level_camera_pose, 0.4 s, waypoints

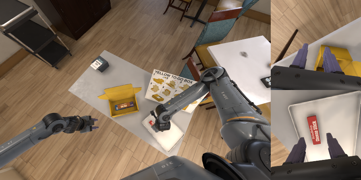R 159 824 28, 0 100 0, 75 0 66, 53. L -278 751 35, 25 97 6, -23 0 97, 40. Base. Head -20 69. Camera 1703, 0 93 36, 100 0 0
R540706257500600500575500566053 L430688259525597506477500597040 B500500500 E500500

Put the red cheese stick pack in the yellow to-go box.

R539720257500600500575500566053
